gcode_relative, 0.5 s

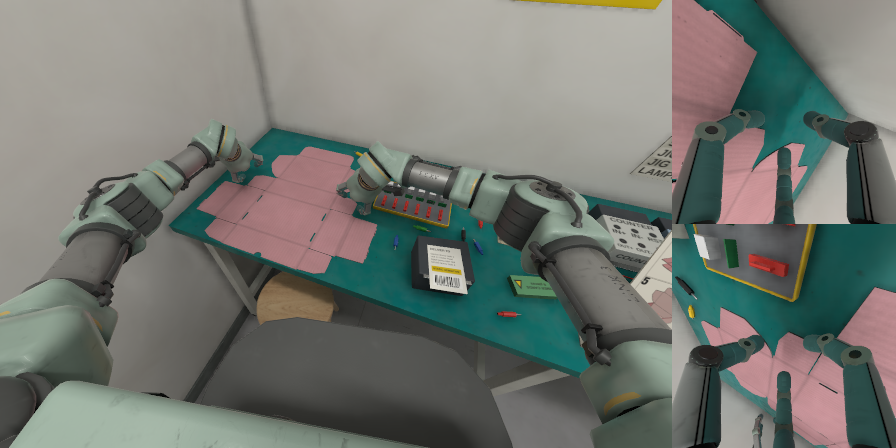R 660 37 846, 47 21 -86, -79 53 -31, 51, tips 0 -34 147, 29 17 147, -29 17 147. L 751 418 847, 59 17 -79, 44 75 49, 52, tips 0 34 147, 29 -17 146, -29 -17 146. Base. Head 9 49. Camera 104 14 1374, 64 10 -76, 15 -99 0

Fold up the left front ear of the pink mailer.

T1 G91 G1 X-2.7 Y1.3 Z-18.4 A0.0 B0.0 C0.0 S51.7
T2 G91 G1 X-0.8 Y-1.2 Z-18.0 A0.0 B0.0 C0.0 S51.8
